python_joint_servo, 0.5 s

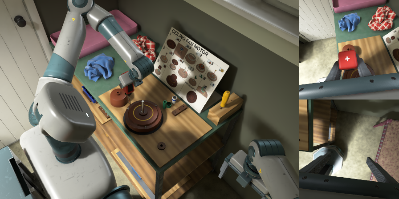R joints -30 125 36 127 -65 73 -127, 447 -336 245, 0 0 -100, 0 -100 0, 128. L joints 125 38 -120 133 -79 102 -7, 443 318 229, 4 57 -82, 100 -5 1, 42. Torso joints 661. Base. Camera 28 -390 1075, 40 51 -76, 79 -62 0
right.servo_j([-0.518, 2.186, 0.621, 2.220, -1.133, 1.268, -2.217])
right.gripper.move(0.128)
left.servo_j([2.174, 0.660, -2.095, 2.327, -1.386, 1.777, -0.125])
left.gripper.move(0.042)
torso.move(0.661)
base.move(0.000, 0.000, 0.000)

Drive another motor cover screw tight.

right.servo_j([-0.519, 2.186, 0.620, 2.222, -1.136, 1.266, -2.216])
left.servo_j([2.169, 0.670, -2.112, 2.339, -1.371, 1.774, -0.076])
left.gripper.move(0.032)
torso.move(0.662)
